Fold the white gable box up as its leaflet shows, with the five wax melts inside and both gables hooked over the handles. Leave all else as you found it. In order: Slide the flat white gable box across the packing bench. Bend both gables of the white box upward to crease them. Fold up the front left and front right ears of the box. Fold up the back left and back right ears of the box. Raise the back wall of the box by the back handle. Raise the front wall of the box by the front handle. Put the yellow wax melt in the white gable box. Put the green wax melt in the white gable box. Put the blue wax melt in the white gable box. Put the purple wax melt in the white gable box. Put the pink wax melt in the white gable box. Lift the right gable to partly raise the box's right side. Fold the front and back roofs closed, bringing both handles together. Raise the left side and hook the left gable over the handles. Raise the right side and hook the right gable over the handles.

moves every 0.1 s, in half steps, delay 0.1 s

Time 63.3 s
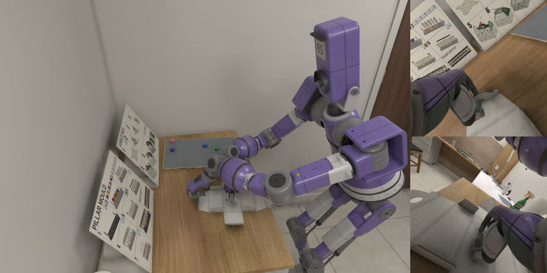C533 R527738481500599486501486401010t518529606i517565608m506544574r490541566e579703558 L487731481509600500600491501000t517462606i518442608m506456574r490460566e561670429

Lt500497500
Rt498495503 Lt500496500
hold
Rt498495502 Lt500500499i500503499
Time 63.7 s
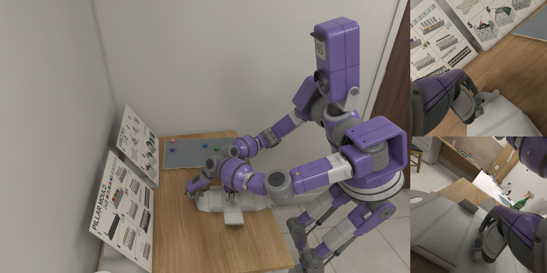C533 R527738481500599486501486401010t517529607i517565608m506544574r490541566e579703558 L486732481509600500600491501000t518459607i518441608m506456574r490460566e561670430

Lt501497497i501506497m500500497r500500497
Lt501493494i502510495
Li502509495m500500497r500500497
Rt498496502 Lt501491495i501509496m500500497r500500497
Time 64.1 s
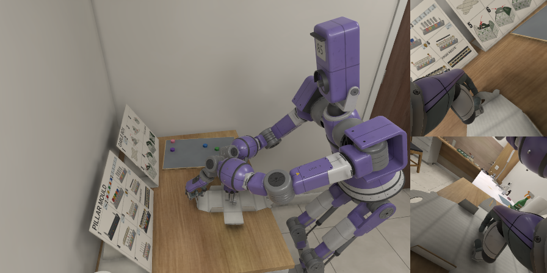C533 R527738481500599486501486401011t517529606i517565608m506544574r490541566e579703558 L486732481509600500600491501000t518458605i519445607m506456571r490460563e561670430

Lm500500497
Lm500500497r500500497
Rt499496501 Li502508495m500500497r500500497
L498498499m500500497
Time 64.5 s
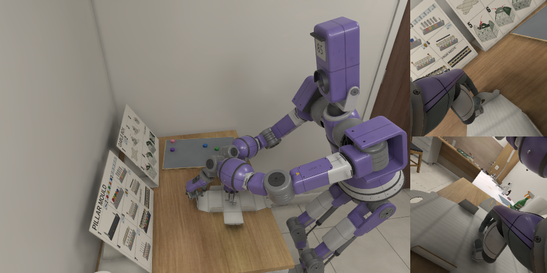C533 R527738481500599486502486401011t517529606i517565608m506544574r490541566e579703558 L486732481509600500600491501000t518458606i519445607m507456568r490460560e561670430

L500484500m500500497r500499497
L503470500
Rt499497501 L510458500m500499498e495478481
L516452500t501490494i501509495m500499498r500499499e495474475
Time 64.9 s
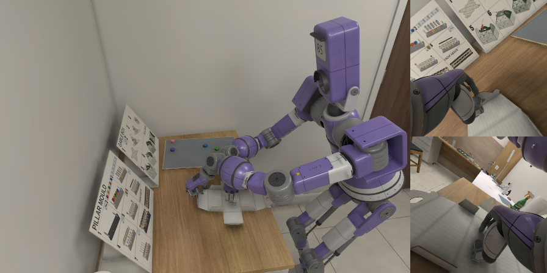C533 R527738481500599486502486401011t516528605i517565608m506544574r490541566e579703558 L486727481509600500600491501000t518458606i520445607m507456564r490459557e560668429

L521448499
Rt500497501 L527446501500500497500
Rt501497501 L534446502499500494500
L540452502500500490500
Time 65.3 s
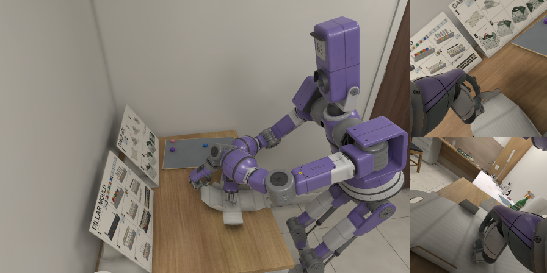C533 R527738481500599486502486401012t516528605i517565608m506544574r490541566e579703558 L492716481509600500600491502000t519458606i523445608m507455563r490458556e560663423

Rt501497501 L544460500500500487500
Rt501496501 L544470500500502484500
L538476500500502482500
L536484501501500480500
